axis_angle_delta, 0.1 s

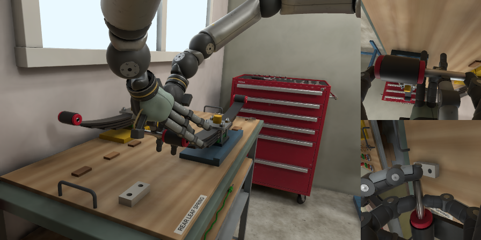R 586 78 134, 0 71 -70, -1 -70 -71, 6, tips 0 -15 129, 23 92 138, 0 9 131, -23 92 138. L 554 80 146, 0 -64 -77, 100 4 -4, 118, tips 0 69 144, 23 -100 132, 0 -66 146, -23 -103 129. Base. Camera 272 622 343, 40 -88 -26, -91 -42 5

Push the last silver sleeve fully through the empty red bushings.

right position: 0.0 0.0 0.0; gripper: 1.3; thumb: 0.0 -0.4 0.0; index: 0.0 0.1 0.0; middle: 0.0 0.5 0.0; ring: 0.0 0.0 0.0
left position: -0.1 0.0 0.0; gripper: 10.2; thumb: 0.0 -0.4 0.0; index: 0.0 -0.4 -0.4; middle: 0.0 0.1 0.0; ring: 0.0 0.1 0.0
base: 0.0 0.0 0.0
